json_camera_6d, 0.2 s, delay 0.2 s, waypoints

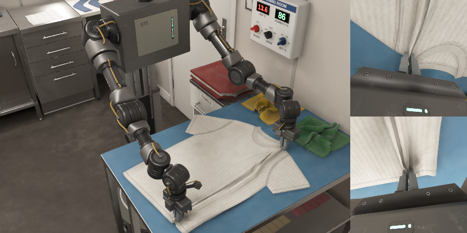R 11 379 1401, 4 82 58, 63 43 -65, 4. L 493 139 1701, 5 81 58, -62 -43 66, 5. Base. Camera 1959, -4 -81 -58
{"right": {"position": [0.011, 0.379, 1.401], "rotation": [0.778, -0.387, 0.494, 0.627, 0.431, -0.649], "gripper": 0.004}, "left": {"position": [0.493, 0.139, 1.701], "rotation": [-0.784, 0.390, -0.483, -0.619, -0.430, 0.657], "gripper": 0.005}, "base": [0.000, 0.000, 0.000]}

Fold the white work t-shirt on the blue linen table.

{"right": {"position": [0.011, 0.364, 1.389], "rotation": [0.783, -0.384, 0.489, 0.615, 0.361, -0.702], "gripper": 0.000}, "left": {"position": [0.493, 0.125, 1.688], "rotation": [-0.789, 0.387, -0.477, -0.605, -0.359, 0.710], "gripper": 0.002}, "base": [0.000, 0.000, 0.000]}
